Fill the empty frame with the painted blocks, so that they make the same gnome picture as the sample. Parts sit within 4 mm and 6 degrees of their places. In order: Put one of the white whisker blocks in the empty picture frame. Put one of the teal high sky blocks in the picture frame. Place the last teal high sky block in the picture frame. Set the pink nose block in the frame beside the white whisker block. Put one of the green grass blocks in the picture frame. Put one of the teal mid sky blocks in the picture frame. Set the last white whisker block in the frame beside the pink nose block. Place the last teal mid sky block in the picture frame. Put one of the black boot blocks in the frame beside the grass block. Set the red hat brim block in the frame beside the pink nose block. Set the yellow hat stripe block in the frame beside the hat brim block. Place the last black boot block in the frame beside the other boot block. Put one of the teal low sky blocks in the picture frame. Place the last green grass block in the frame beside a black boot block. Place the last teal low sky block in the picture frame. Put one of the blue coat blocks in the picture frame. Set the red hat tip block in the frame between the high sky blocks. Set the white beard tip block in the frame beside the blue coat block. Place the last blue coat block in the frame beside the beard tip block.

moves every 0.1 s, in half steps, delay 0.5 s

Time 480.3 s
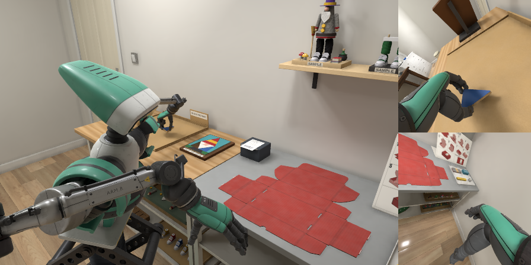C523 R507623383499600500600501491096t515488623i521606624m504606625r487607622l472604602e409578343 L450663661499600501589501455039t515480624i524425625m506428625r490460559l479460553e416599588

L597516399497490499500e565514509
L581518416497492499500m501502500r499499499
L556514442497494499500
L528512468498496501500
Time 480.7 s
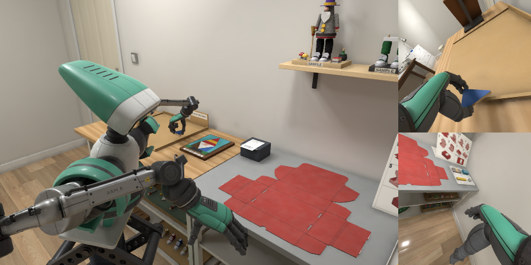C523 R507623383499600500600501491096t515488623i521606624m504606625r487607622l472604602e409578343 L470662640499600501593501463039t515480624i524425625m506428625r490459557l478459552e423600590

L512504485
hold
L500500500
hold
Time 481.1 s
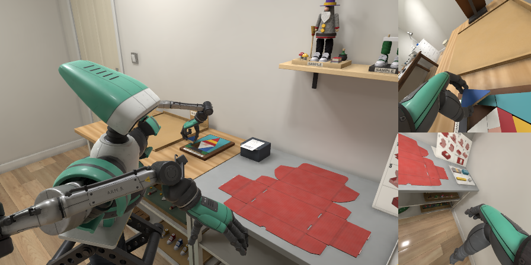C523 R507623383499600500600501491096t515488623i521606624m504606625r487607622l472604602e409578343 L488664622499600500595501469039t515480624i524424626m506428625r490458556l478458551e434603591

hold
hold
L500502500500496500500
L500504500501490497500
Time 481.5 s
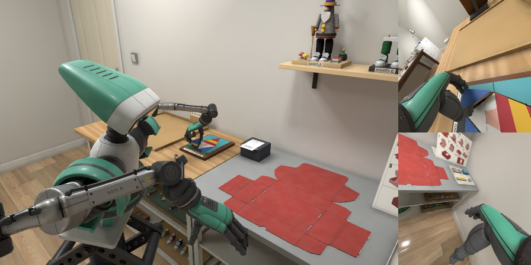C523 R507624383499600500600501491096t515488623i521606624m504606625r487607622l472604602e409578343 L490665619498600500595501470039t515480624i524424626m506428625r489458556l478458551e436603591

L500508500501490497500
L499510498501494497500
L499512498
L500510500
L500508500
L500504500
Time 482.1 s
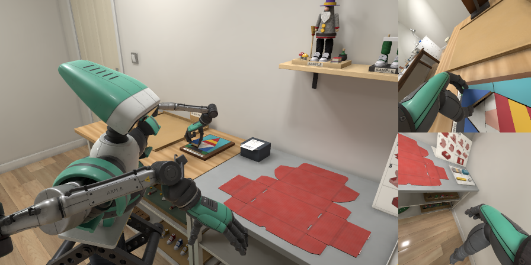C523 R507623383499600500600501491096t515488623i521606624m504606625r487607622l472604602e409578343 L491666619499600500596501473039t515480624i524424626m506428625r489458556l478458551e436603591

L500502500
hold
hold
Lt501491498
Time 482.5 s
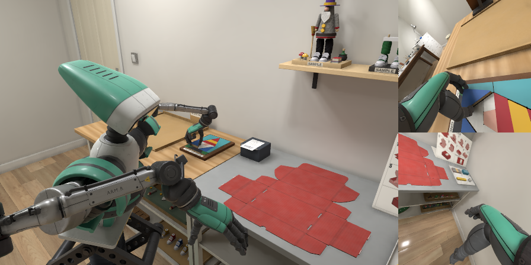C523 R507623383499600500600501491096t515488623i521606624m504606625r487607622l472604602e409578343 L491668619500600500597500475039t515480624i524424626m506428625r489458556l478458551e437604591

Lt500496500i499503500m500501500
L500498500t500501500i500499500m500499500
Lt500501500i500499500
Lt500501500i500498500m500498500
Lt500502500i500498500m500497500
Lt500505500i500496500m500494500
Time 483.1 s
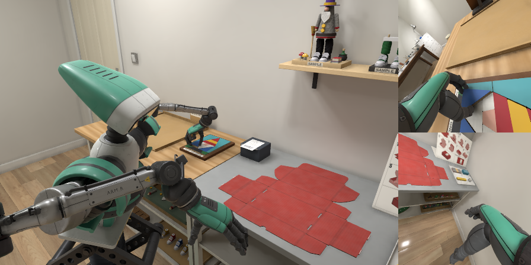C523 R507623383499600500600501491096t515488623i521606624m504606625r487607622l472604602e409578343 L491669619500600500597500475039t515480624i524424626m506428625r489458556l478458551e437604591

Lt500508500i499492500m500490500r500502503l500500503
Li499495500m500492500r500502506l501502505
Ll501502506
Li500501500m500499500l500501503
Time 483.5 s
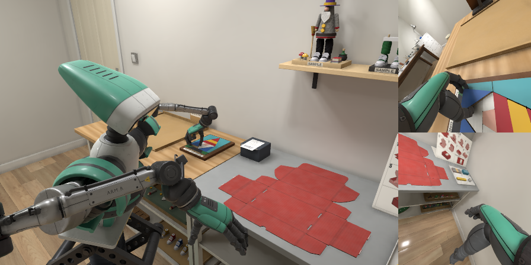C523 R507623383499600500600501491096t515488623i521606624m504606625r487607622l472604602e409578343 L491668619500600500597500475043t515482625i525422626m506426625r489458556l478458551e437604591

Lr500500502l500500502
Lr500500502l500500502
hold
Lr500500502
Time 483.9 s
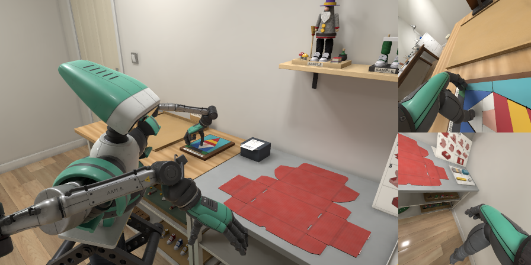C523 R507623383499600500600501491096t515488623i521606624m504606625r487607622l472604602e409578343 L491668619500600500597500475058t515489625i524416626m506417625r490460560l478459555e437604591

Lr500500502l501501501
L500492500t500505500i500495500m500495500
L500472500t500510500i500489500m500489500
L498456492500504500500e490482498
L494454476500512500500e483472497
L491454455500522500500e473464496
L488442432500532500500e460452491
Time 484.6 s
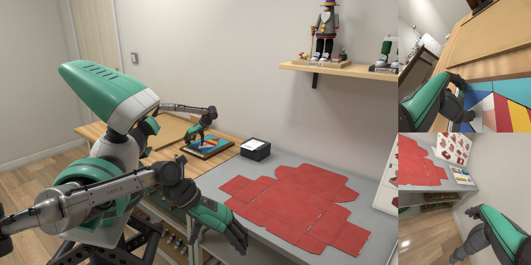C523 R507623383499600500600501491096t515488623i521606624m504606625r487607622l472604602e409578343 L491668619500600500597500475059t515490625i524416626m506416625r490460565l478461559e437604591

L484436416498540501500e457438486
L482438408498542501500e461432480
L486452415497538499500e469434478
L490474436498528501500e481446480
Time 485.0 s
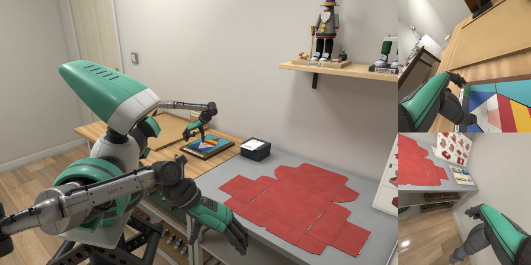C523 R507624383499600500600501491096t515488623i521606624m504606625r487607622l472604602e409578343 L490662617500600500596500472079t515500625i524406626m506406625r490460566l479461559e435601591

L494492461498518501500e491464487
Le497486495
hold
L500500500
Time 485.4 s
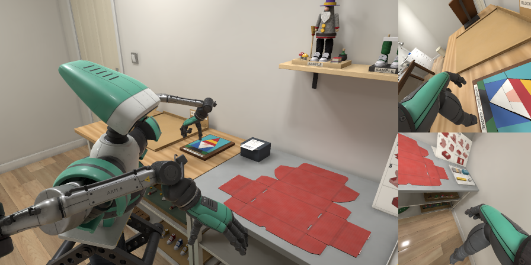C523 R507623383499600500600501491096t515488623i521606624m504606625r487607622l472604602e409578343 L487650601500600501586500448080t515500625i524406626m506405625r490460566l479461559e427589588

hold
hold
hold
hold
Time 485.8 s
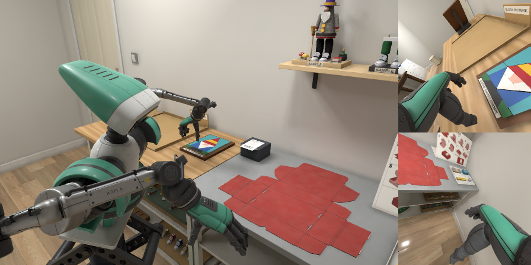C523 R507624383499600500600501491096t515488623i521606624m504606625r487607622l472604602e409578343 L485647592500600501577501437080t515500625i524406626m506405625r490460566l479461559e424581585

hold
hold
hold
hold
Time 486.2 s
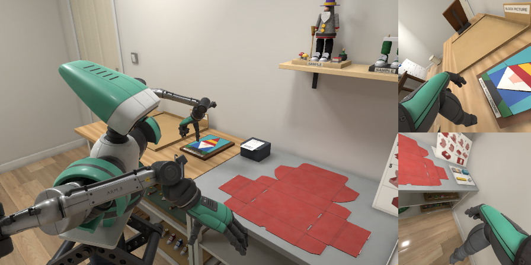C523 R507624383499600500600501491096t515488623i521606624m504606625r487607622l472604602e409578343 L485647592500600500577500437080t515500625i524406626m506405625r490460566l479461559e424582585

hold
hold
hold
hold
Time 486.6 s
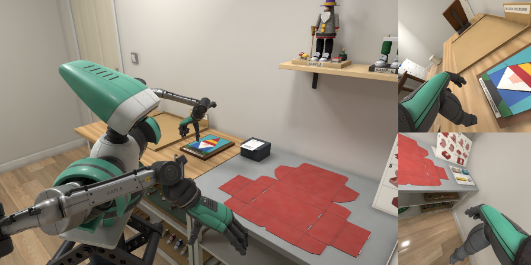C523 R507623383499600500600501491096t515488623i521606624m504606625r487607622l472604602e409578343 L485647592500600500577500437080t515500625i524406626m506405625r490460566l479461559e424582585

done
